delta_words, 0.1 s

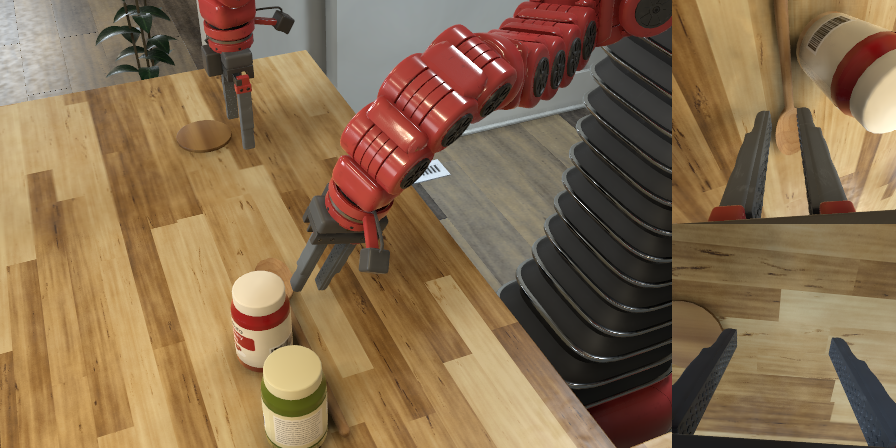R -151 616 974, 0 100 0, 36 0 -93, 80. L -34 631 649, -35 92 15, -89 -28 -36, 22. Camera 703, 0 64 77, 100 1 0

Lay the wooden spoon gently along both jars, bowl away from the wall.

R right 0 tipaway 0 L right 30 up 53 away 2 tipaway 1 cw 1 tipright 1 open 40
